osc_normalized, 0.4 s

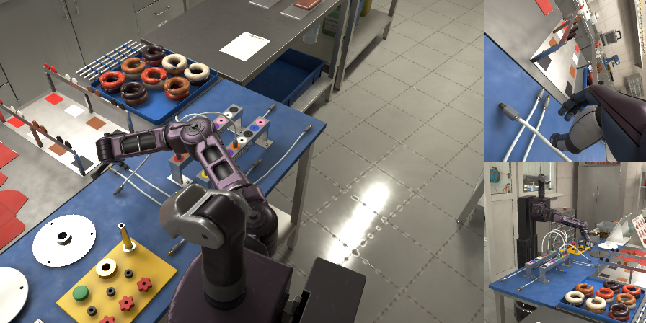R 606 -386 117, -17 -32 -93, 89 -46 0, 28, tips 13 19 104, 20 60 106, 5 59 105, -8 34 55, -18 32 49. Base. Camera -103 266 1077, 29 -62 -73, -91 -42 0

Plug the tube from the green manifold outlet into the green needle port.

[0.104, 0.204, -0.267, -0.145, 0.074, -0.002, 0.31, 0.000, 0.000, 0.000, 0.000, 0.000, 0.000, 0.000, 0.000, 0.000, 0.000, 0.000, 0.000, 0.000, 0.000, 0.000, 0.000, 0.000, 0.000]
